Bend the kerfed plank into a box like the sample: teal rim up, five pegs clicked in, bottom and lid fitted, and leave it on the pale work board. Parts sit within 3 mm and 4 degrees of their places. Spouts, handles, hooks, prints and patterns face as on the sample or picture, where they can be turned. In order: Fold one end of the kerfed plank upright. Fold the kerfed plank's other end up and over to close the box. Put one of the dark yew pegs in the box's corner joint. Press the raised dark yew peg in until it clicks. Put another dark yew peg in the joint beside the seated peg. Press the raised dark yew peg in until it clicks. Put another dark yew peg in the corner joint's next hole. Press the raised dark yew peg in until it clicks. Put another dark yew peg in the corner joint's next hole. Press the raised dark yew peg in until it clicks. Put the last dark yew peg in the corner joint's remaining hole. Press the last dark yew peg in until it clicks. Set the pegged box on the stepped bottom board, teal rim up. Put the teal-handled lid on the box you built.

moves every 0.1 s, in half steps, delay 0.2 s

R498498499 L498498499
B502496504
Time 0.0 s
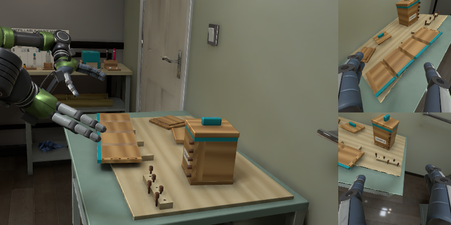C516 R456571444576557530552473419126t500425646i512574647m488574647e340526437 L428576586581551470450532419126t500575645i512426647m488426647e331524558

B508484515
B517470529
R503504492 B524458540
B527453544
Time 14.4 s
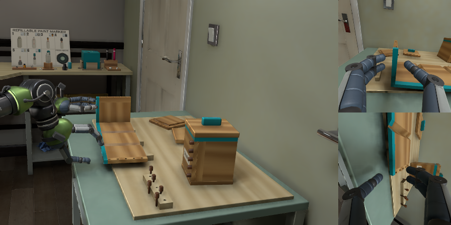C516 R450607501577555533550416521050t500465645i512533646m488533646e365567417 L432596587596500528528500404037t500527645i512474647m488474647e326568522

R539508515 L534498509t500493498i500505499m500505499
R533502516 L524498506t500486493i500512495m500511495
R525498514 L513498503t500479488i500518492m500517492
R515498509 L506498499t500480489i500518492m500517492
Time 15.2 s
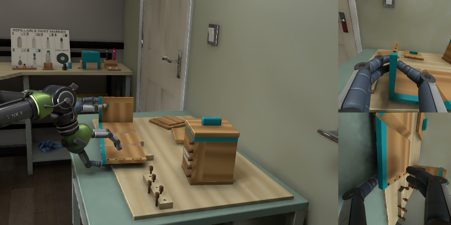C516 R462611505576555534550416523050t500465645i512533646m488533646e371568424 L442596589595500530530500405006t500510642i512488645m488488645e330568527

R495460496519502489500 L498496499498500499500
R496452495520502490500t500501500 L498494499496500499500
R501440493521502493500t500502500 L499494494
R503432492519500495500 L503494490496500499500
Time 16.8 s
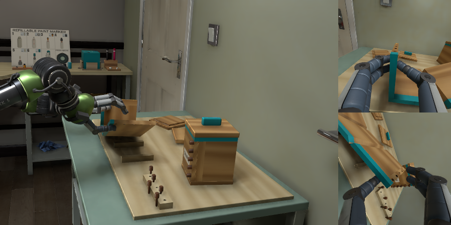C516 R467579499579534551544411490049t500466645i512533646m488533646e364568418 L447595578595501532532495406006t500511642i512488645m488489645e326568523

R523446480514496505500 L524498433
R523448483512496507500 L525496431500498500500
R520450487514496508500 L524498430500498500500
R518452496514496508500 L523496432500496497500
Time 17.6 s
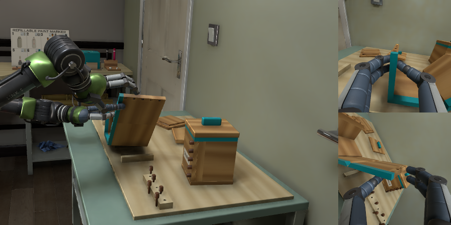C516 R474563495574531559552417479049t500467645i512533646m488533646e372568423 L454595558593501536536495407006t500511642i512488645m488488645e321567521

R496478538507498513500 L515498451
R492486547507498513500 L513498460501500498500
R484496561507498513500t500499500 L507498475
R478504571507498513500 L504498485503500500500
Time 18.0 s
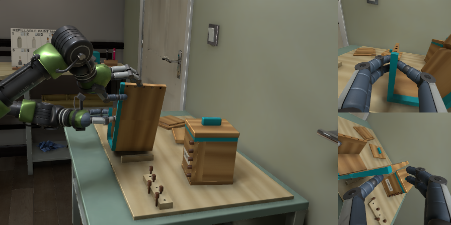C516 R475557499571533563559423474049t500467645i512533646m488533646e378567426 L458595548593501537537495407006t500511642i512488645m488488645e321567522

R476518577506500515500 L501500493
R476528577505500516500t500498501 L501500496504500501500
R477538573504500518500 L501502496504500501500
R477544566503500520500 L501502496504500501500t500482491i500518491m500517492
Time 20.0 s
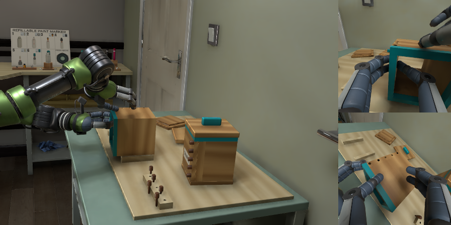C516 R468579529551557564585460467049t500467645i512533646m488533646e388564437 L460596544593500537537502407006t500511642i512488645m488488645e322567523

R500502497t500495501
R501494496t500501501i500496500m500496500
R503484492496504502500t500511500i500488500m500488500
R508474486496510505500t500512500
R513468477497520510500t500513500i500488500m500488500 L497496498
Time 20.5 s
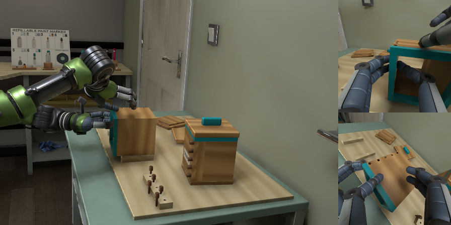C516 R468579529551557564586460467049t500467645i512533646m488533646e389564437 L460596544593500537537502407006t500511642i512488645m488488645e322568523

R518470466496528515500t500504499i500497500m500497500 L494492498500498500500
R523476460495536519500t500512496i500491498m500491498 L492492497500496500500
R527480458496538522500t500503499i500498500m500498500 L491494495500492500500
R529484456496540522500t500510497i500492498m500492498 L488498493500490500500
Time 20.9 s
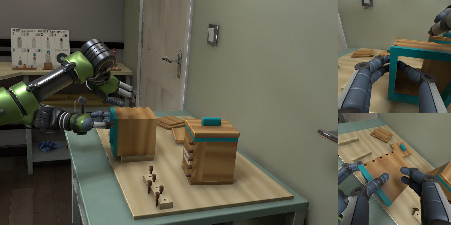C516 R469575526553561559585463462025t500479646i512521646m488521646e390564437 L460596543593500537537502407006t500511642i512488645m488488645e321568523

R529484456494540524500t500497502i500501501m500501501 L488500493500490500500
R530484455494540524500t500502500i500497500m500497500 L489502494500492500500
R529484456494540524500t500495502i500503501m500503501 L492502497
R527490458496540522500 L494502498
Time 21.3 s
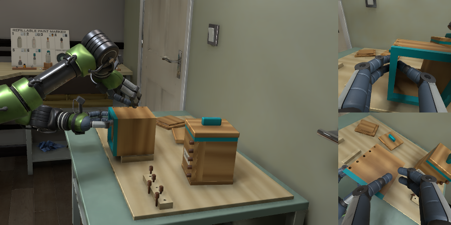C516 R474572519556569546579472445012t500486643i512515645m488515645e392563438 L459595543591500541541502409006t500511642i512488645m488488645e319567523

R526496460496540522500
R525510464496540522500t500498501
R523524467494540524500
R519534472494540524500
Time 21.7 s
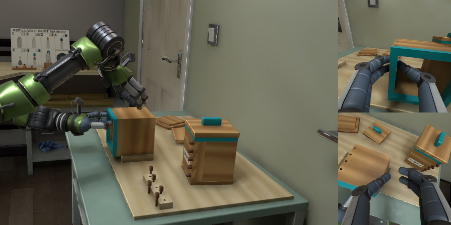C516 R480570511555578530567481428017t500483645i512517646m488517646e396562439 L458596542590500544544502410006t500511642i512488645m488488645e319567523

R518540473494538524500
R518542473496538522500
R518544473496540522500
R519542472496540522500
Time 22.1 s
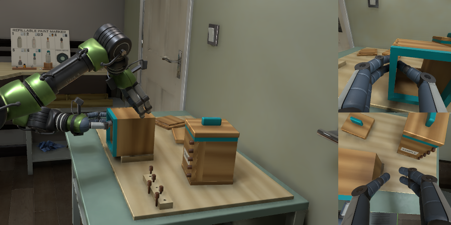C516 R484576505548587514548487413019t500481646i512517646m488517646e399561440 L457596542590500544544502410006t500511642i512488645m488488645e319567523

R519542472494540524500
R519542472494540524500
R518544473494540524500
R520542475496540522500
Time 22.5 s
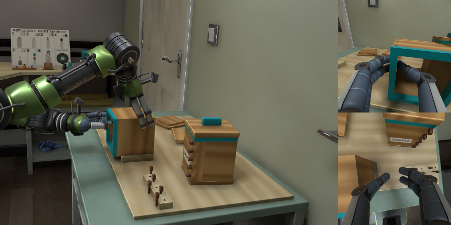C516 R487583501539592503531490405019t500481646i512517646m488517646e402560441 L457596542590500544544502410006t500511642i512488645m488488645e319567523

R521542473496538522500
R519542472496538522500
R518538473497534520500
R513532480498528516500
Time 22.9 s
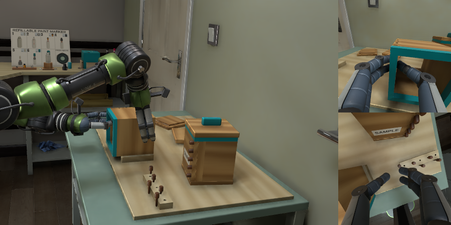C516 R490591495523597491507489401019t500481646i512517646m488517646e406558442 L458596542590500544544502410006t500511642i512488645m488488645e319567523

R509522485499520512500
R503512492498512506500 Lt500483492i500518491m500518491
hold
hold
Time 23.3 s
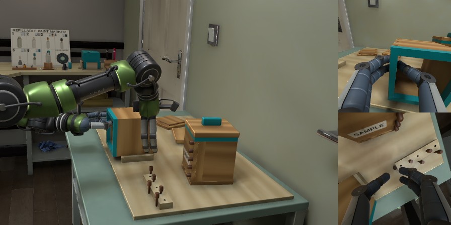C516 R493597492510599487490488401019t500481646i512517646m488517646e410556443 L458596542590500544544502410006t500511642i512488645m488488645e319567523

hold
R498498499
hold
R498502499
R498510499
R498522499
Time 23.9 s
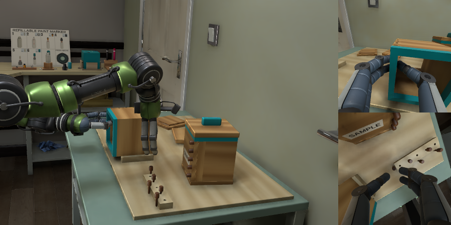C516 R493598491509599486488487402019t500481646i512517646m488517646e410555443 L457596542590500544544502410006t500511643i512488645m488489645e319567523

R500536497
R500544497
R500546497
R500542497
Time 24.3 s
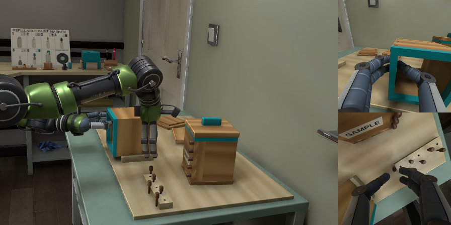C516 R493600491509599486488487402019t500481646i512517646m488517646e410556443 L457596542590500544544502410006t500511643i512488645m488489645e319567523

R498536499
R498526499t500506500i500496500m500496500
R497518498
R498510499i500496500m500496500
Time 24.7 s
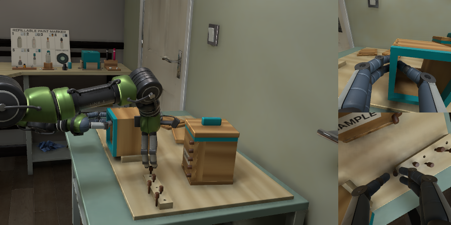C516 R494609491509599486488487402019t500481646i512517646m488517646e410556442 L457596542590500544544502410006t500511643i512488645m488489645e319567523

Rt500504500i500496500m500496500
Rt500503500i500496500m500496500
Rt500502499i500499500m500499500
Rt500504499i500498500m500498500
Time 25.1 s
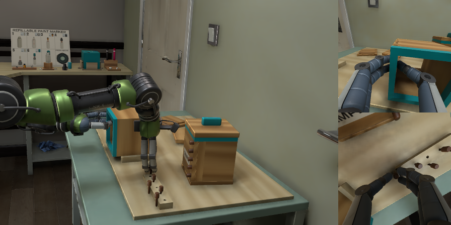C516 R494612491509599486488487402009t500487646i512513646m488513646e409556442 L457596542590500544544502410006t500511643i512488645m488489645e319567523

Rt500502499m500499500
Rt500503499m500498499
hold
R497498500i500499499
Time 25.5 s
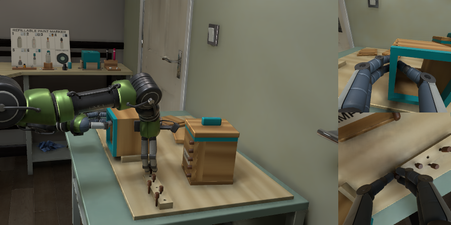C516 R494612491509599486488487402004t500490645i512511646m488512647e409556442 L457596542590500544544502410006t500511643i512488645m488489645e319567523

hold
hold
R497492500
R497484500
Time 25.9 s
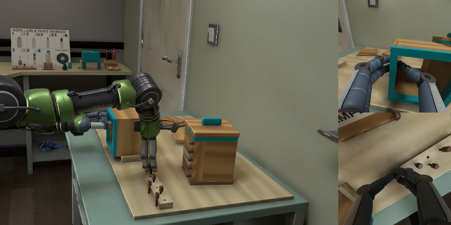C516 R494612491509599486488487402003t500491645i512510646m488511646e409556442 L457596542590500544544502410006t500511643i512488645m488489645e319567523

R497470500
R497454500
R497434508
R495418516
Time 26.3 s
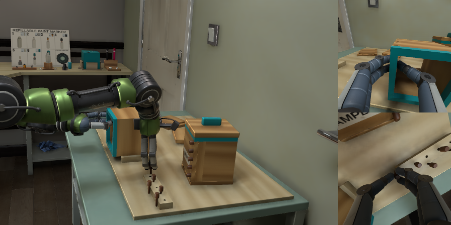C516 R493610491509599486488487402003t500491645i512510646m488511646e409556442 L457596542590500544544502410006t500511643i512488645m488489645e319567523

R490404533500498500500
R485398549
R482394562500496500500
R481396571
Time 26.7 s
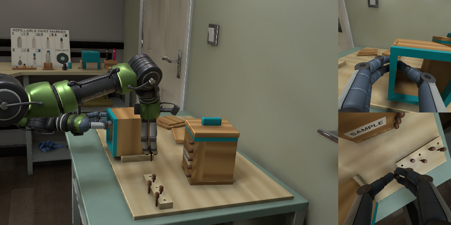C516 R493597493509599486488487402003t500491645i512510646m488511646e410555444 L457596542590500544544502410006t500511643i512488645m488489645e319567523

R481398574500496500500
R478408577500496500500
R476426583
R475450592500496500500
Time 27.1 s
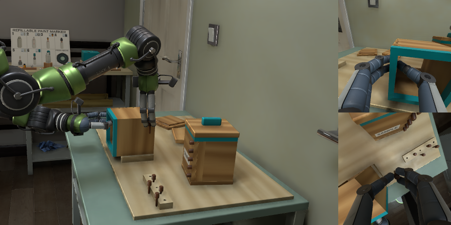C516 R490580505509599486490487401003t500491645i512510646m488511646e414551451 L457596542590500544544502410006t500511643i512488645m488489645e319567523

R473474600502496501500
R470492608502496501500
R469502612502496501500
R469506612500496500500
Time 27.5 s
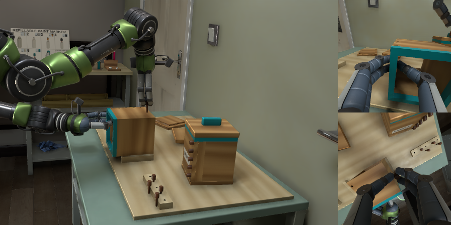C516 R487570518510599486492487401003t500491645i512510646m488511646e417545460 L458596542590500544544502410006t500511643i512488645m488489645e319567523

R470506608
R471504599501496498500
R476502580501496498500
R483500558
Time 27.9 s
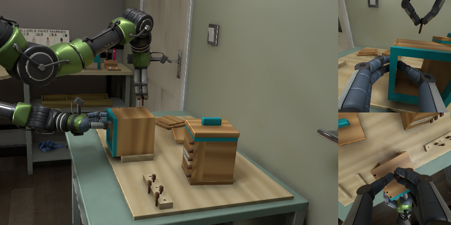C516 R482571537509599486495487401003t500491645i512510646m488511646e417538471 L458596542590500544544502410006t500511643i512488645m488489645e318567523

R491500531
hold
hold
hold
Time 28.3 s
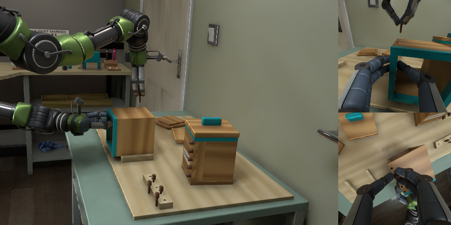C516 R479571551510599486497486401003t500491645i512510646m488511646e417532477 L457596543590500544544502410006t500511643i512488645m488489645e318567523

hold
R497498498 Lt500484493i500519491
R500502500499500502500
R504508501495500506500
R508514503493500509500
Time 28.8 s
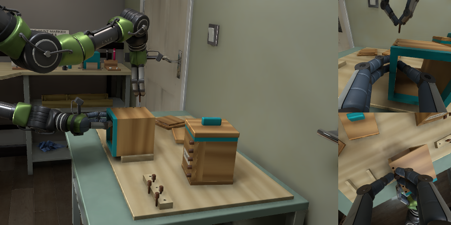C516 R479571552510599487497487401003t500491645i512510646m488511646e417532477 L457596543590500544544502410006t500511643i512488645m488489645e318567523

R509518502491500511500
R504522501
R501522498
R498520496
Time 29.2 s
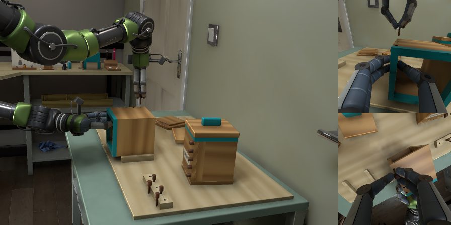C516 R480574552505598482497483402003t500491645i512510646m488511646e419528480 L457596543590500544544502410006t500511643i512489645m488489645e318567523

R498516496
R498512496
R498508499
Rt500501500m500499500
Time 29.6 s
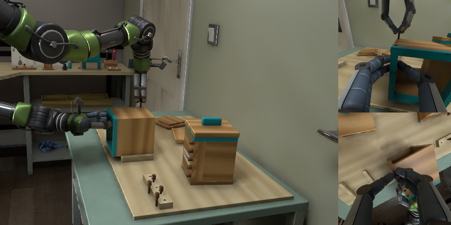C516 R480578552504598482498482402003t500491645i512510646m488511646e420527480 L457596543590500544544502410006t500511643i512489645m488489645e318567523

R498500499t500499500m500500501
R498492496t500498500i500502500m500502500
R498482496t500497500i500503500m500503500
R498470496t500496500i500504500m500504499
